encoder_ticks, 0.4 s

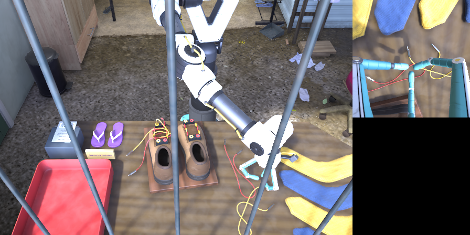R joints 82 -2 -105 34 -83 74 -97, 667 67 833, 0 0 -100, 68 -74 1, 13, tips 0 -14 165, 11 6 165, -11 6 165. Torso joints 399. Base. Camera 1242 -305 1835, -69 8 -72, 14 99 -2
2980,2027,848,2431,1105,2888,947,13,0,-14,165,11,6,165,-11,6,165,399,0,0,2048

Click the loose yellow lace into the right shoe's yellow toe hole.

2974,2022,848,2421,1105,2885,951,19,0,-16,168,13,8,168,-14,8,167,399,0,0,2048
